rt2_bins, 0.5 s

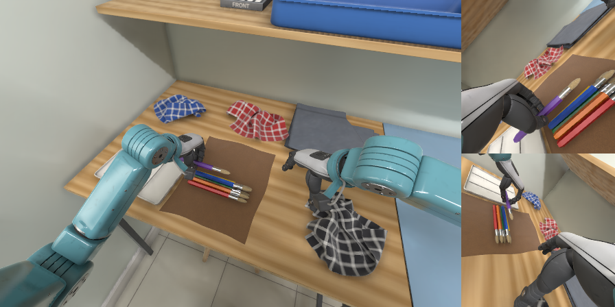R 450 -110 902, 0 0 -100, 88 47 0, 96, tips 15 -12 123, 21 106 124, 4 106 125. L 522 169 848, 10 -2 -100, -97 24 -10, 10, tips 15 -35 124, 20 -59 125, 4 -60 125. Base. Head 9 49. Camera 160 12 1323, 65 10 -75, 15 -99 0

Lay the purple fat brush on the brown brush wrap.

0 128 128 128 128 128 128 0 128 128 128 128 128 128 128 128 128 107 84 117 127 127 129 255 128 128 128 128 128 128 128 128 128 128 128 128 128 128
